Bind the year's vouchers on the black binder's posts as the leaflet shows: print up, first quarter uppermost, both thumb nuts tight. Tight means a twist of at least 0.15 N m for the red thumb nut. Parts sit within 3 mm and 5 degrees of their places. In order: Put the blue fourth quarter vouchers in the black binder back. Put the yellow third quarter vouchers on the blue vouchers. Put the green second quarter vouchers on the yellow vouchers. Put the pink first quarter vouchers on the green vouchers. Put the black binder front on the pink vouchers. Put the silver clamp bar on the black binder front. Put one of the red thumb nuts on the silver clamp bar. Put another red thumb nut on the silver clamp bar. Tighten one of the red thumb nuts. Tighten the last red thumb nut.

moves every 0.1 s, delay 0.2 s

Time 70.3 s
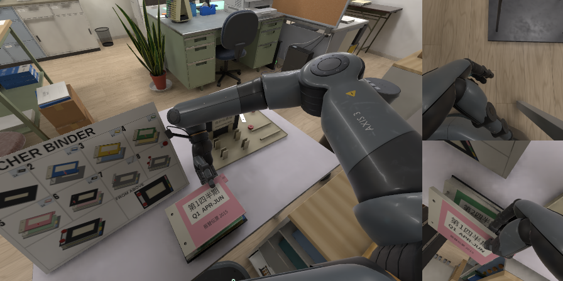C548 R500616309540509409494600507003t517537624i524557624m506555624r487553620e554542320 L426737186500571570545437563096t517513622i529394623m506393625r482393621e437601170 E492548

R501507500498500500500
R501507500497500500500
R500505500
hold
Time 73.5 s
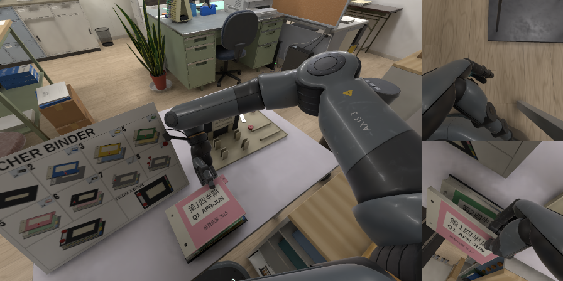C548 R500616309542509410497600509003t517537623i524557624m506556625r487554620e552541320 L426737186500571570545437563096t517513622i529394623m506393625r482393621e437601170 E492548

R500502500
R500502500t503529487r500497498
hold
R501501500
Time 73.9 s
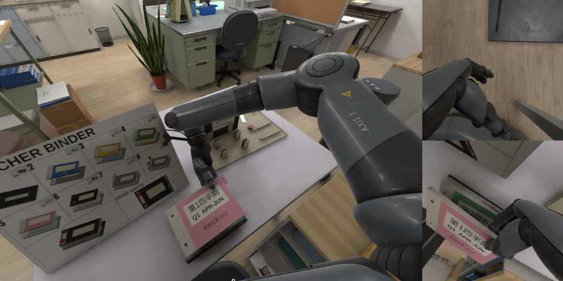C548 R500617309542509410497600509003t517537623i524557624m506556625r487554620e552542320 L426737186500571570545437563096t517513622i529394623m506393625r482393621e437601170 E492548

R500501500
R500501501
R500501501
hold
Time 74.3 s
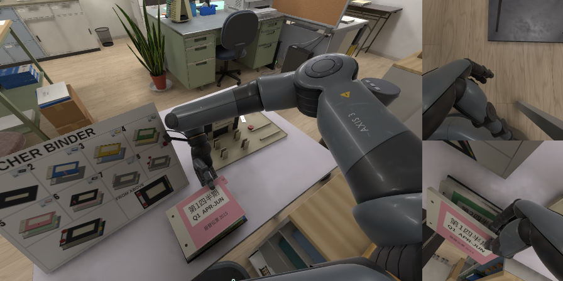C548 R499618309542509410497600509003t517537623i524557624m506556625r487554620e552542320 L426737186500571570545437563096t517513622i529394623m506393625r482393621e437601170 E492548

hold
R500500499
hold
R501501498r500498499
hold
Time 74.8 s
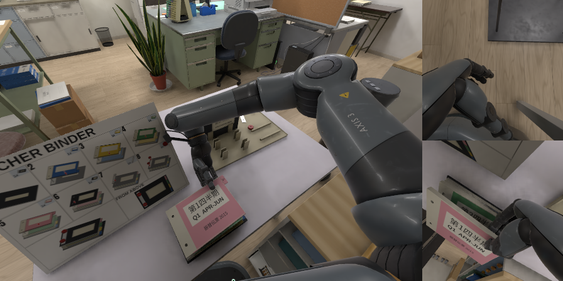C548 R500618309542509410497600509003t517537623i524557624m506556625r487554620e552543320 L426737186500571570545437563096t517513622i529394623m506393625r482393621e437601170 E492548

R501500500
hold
R500500501
R500503501
R500506501499500501500
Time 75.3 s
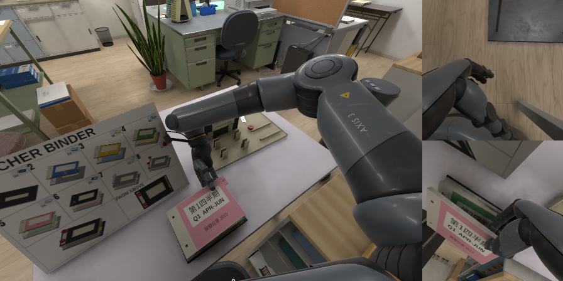C548 R500618309542509410497600509003t517537623i524557624m506556625r487554620e552543320 L426737186500571570545437563096t517513622i529394623m506393625r482393621e437601170 E492548

R500506500
hold
R500501500
hold
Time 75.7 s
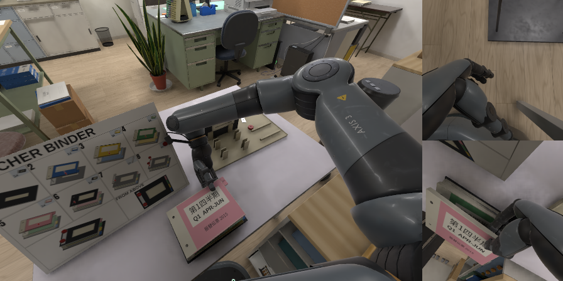C548 R500620309542509410497600508003t516537624i524557624m506555625r487554620e552544320 L426737186500571570545437563096t517513622i529394623m506393625r482393621e437601170 E492548

hold
R501502500501500500500t501515495i499492498m500497499r500499500
R501502499502500500500t500501500i500499500m500499500r500499500
R501502499504499501500t500499500i500501500m500501500r500501500
R503501500506499501500t500499500i500502500m500503500r500502500
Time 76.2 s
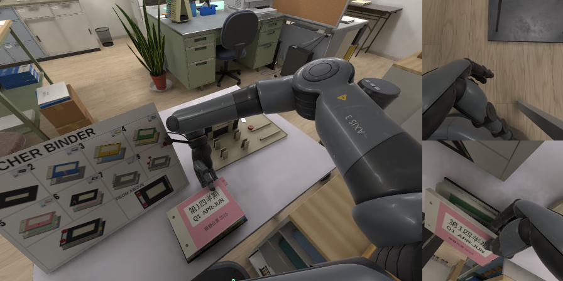C548 R500621309542510410496599510004t516536624i524557624m506555625r487554620e552544321 L426737186500571570545437563096t517513622i529394623m506393625r482393621e437601170 E492548

R505500501509499500500t500500499i500503500m500504500r500504500
R507501501513499500500t500499499i500503500m500505500r500504500e508480497
R509500501515499501500t500493499i501509500m500509500r499509501e510474495
R511498501516499501500t500487499i501512500m500517500r499512501e514475494
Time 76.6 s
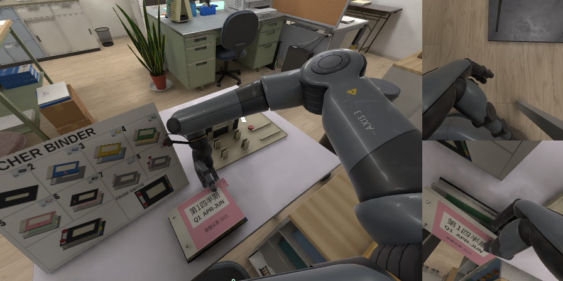C548 R501621309543521412495598521008t517533624i525559624m506556625r487557620e554540320 L426737186501571570545437563096t517513622i529394623m506393625r482393621e437601170 E492548

R513498502515499501500t500490500i501509500m500517500e514478494
R514499503513499501500t500495500i500504500m500517500r499506500
R514500505510499500500m500515500r500503500
R514500507506500500500t500501500m500512500
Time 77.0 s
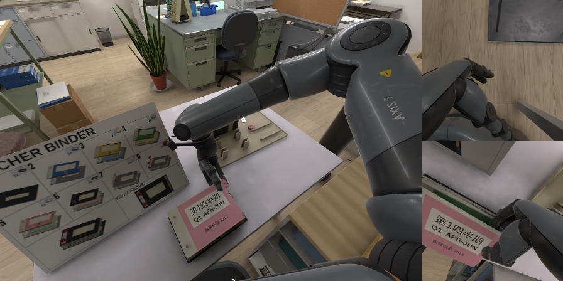C548 R505621311544542421493590543029t517523623i526570624m506566623r486568621e559530318 L426737186500571570545437563096t517513622i529394623m506393625r482393621e437601170 E492548

R514500509m500498501
R513501510m500493501
R510503513m500492501
R506504515m500495500
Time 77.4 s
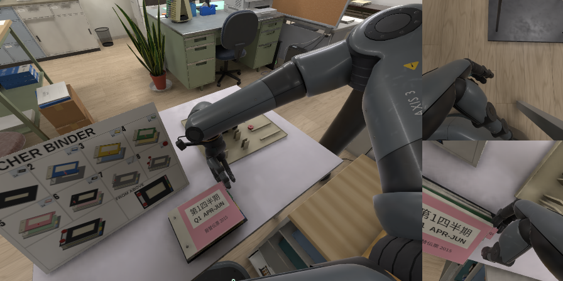C548 R512621314544548424493586550034t517523623i526571625m506577624r485570621e565526316 L425737186500571570545437563096t517513622i529394623m506393625r482393621e437601170 E492548

R503500515
R501494512
R500494507
hold
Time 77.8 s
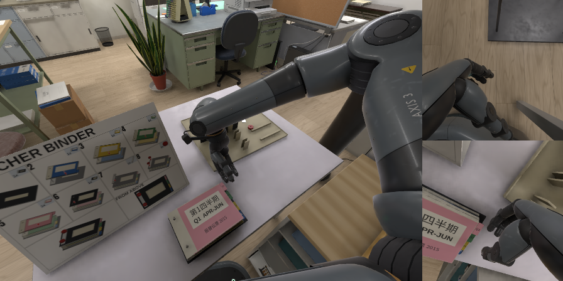C548 R514621320544548424493586550031t517523623i526570625m506570624r485570621e566527316 L426737186500571570545437563096t517513622i529394623m506393625r482393621e437601170 E492548

hold
hold
R504483518510499507500t500504500i500496500m500496500r500497500
R508467537520498515500t501506499m500498500e535473480
R510462544523499518500t500501500i500499500r500499500e540474475
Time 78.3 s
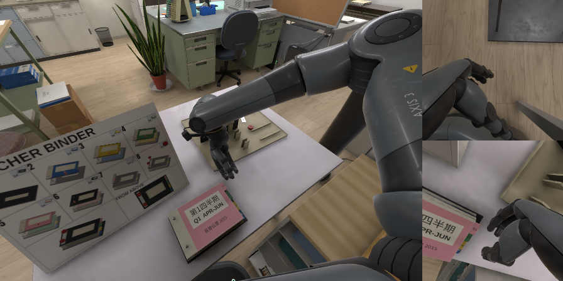C548 R514620321544548424493586550031t517523623i526570625m506570624r485570621e566527316 L426737186500571570545437563096t517513622i529394623m506393625r482393621e437601170 E492548

R510464544523499518500t500502500i500498500m500499500r500499500
R509467546524498518500t501511497i499494498m500496499
R509470547525498519500t500501500i500499500m500499500
R510474547525498519500t501508498i500495499m500497499r500499500
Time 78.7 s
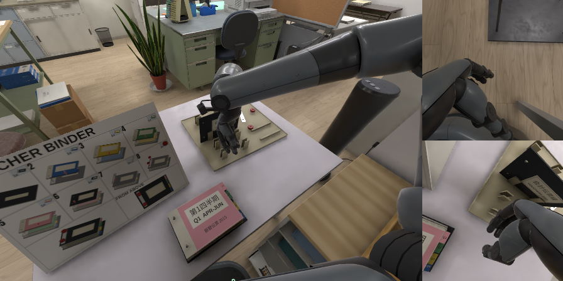C548 R517606340529579446473561575025t517526623i525567625m506568624r486568621e583517306 L425737186500571570545437563096t517513622i529394623m506393625r482393621e437601170 E492548

R510478547525498519500t499494502i500503501m500501501e530507478
R510482548525499520500e526511481
R510485548525499520500e524516485
R510489546524499519500
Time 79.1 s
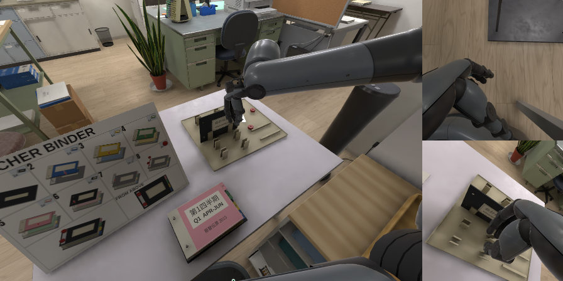C548 R521594363505598481459519589015t518533622i525563624m506565624r486567621e598518296 L425736186500571570545437563096t517513622i529394623m506393625r482393621e437601170 E492548

R509493543523499518500
R506498529516499513500
hold
hold
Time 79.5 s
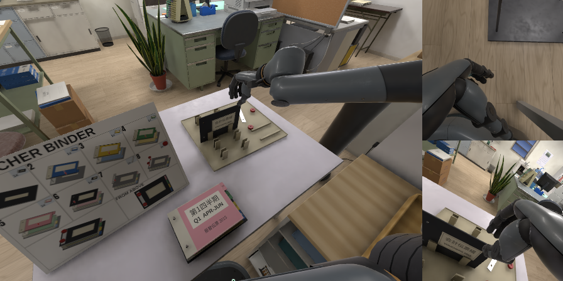C548 R524588384478596517458475587023t517527624i525566624m506566625r486567621e607526292 L425737186500571570545437563096t517513622i529394623m506393625r482393621e437601170 E492548

R500500500
hold
hold
R499506500500499500500
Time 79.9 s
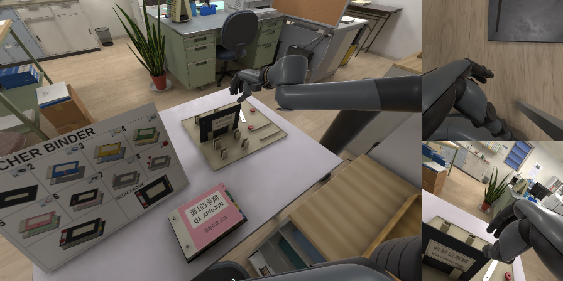C548 R525588387473594522459468585023t517527624i525566624m506566625r486567621e608530292 L426737186501571570545437563096t517513622i529394623m506393625r482393621e437601170 E492548

R498513500
R499517501501499501500
R500517501
R500517500
